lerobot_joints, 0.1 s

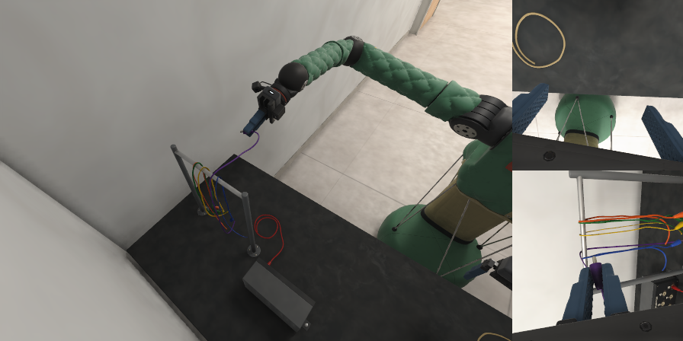R joints -28 102 44 98 85 -34 96, 836 -643 388, 93 10 -34, -30 -26 -92, 13. L joints 100 36 -83 116 103 -97 82, 640 40 183, 0 0 -100, 0 -100 0, 110. Torso joints 488. Base. Camera 1134 -226 849, -37 -50 -79, -76 65 -5
{"right_j1.pos": -28.5, "right_j2.pos": 101.7, "right_j3.pos": 44.1, "right_j4.pos": 98.5, "right_j5.pos": 84.6, "right_j6.pos": -34.3, "right_j7.pos": 95.8, "right_grip.pos": 11, "left_j1.pos": 100.2, "left_j2.pos": 35.6, "left_j3.pos": -83.4, "left_j4.pos": 115.9, "left_j5.pos": 102.7, "left_j6.pos": -97.4, "left_j7.pos": 81.6, "left_grip.pos": 100, "t1.pos": 488.0, "forward.pos": 0.0, "left.pos": 0.0, "turn_left.pos": 0.0}

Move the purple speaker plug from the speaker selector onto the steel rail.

{"right_j1.pos": -30.2, "right_j2.pos": 101.2, "right_j3.pos": 42.0, "right_j4.pos": 99.1, "right_j5.pos": 85.5, "right_j6.pos": -33.9, "right_j7.pos": 103.2, "right_grip.pos": 0, "left_j1.pos": 100.2, "left_j2.pos": 35.6, "left_j3.pos": -83.4, "left_j4.pos": 115.9, "left_j5.pos": 102.7, "left_j6.pos": -97.4, "left_j7.pos": 81.6, "left_grip.pos": 100, "t1.pos": 488.1, "forward.pos": 0.0, "left.pos": 0.0, "turn_left.pos": 0.0}
